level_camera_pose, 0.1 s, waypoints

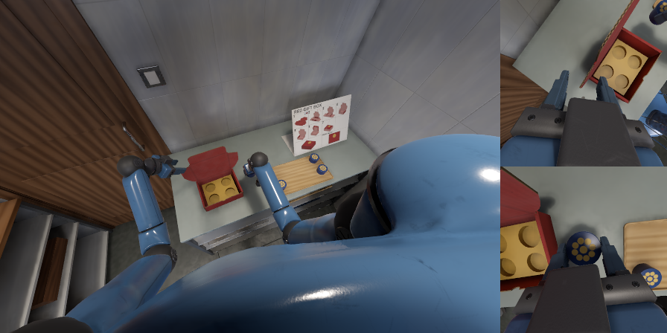R 4 786 477, -15 93 34, 92 -1 40, 56. L -331 650 416, 31 80 51, 74 13 -66, 50. Base. Camera 897, 0 84 54, 100 0 0
R501696369485593534592499540056 L417663354531580551574513434050 B500500500

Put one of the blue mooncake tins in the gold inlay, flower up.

R478696363485593534591500540052 L417663354531580551575513435050
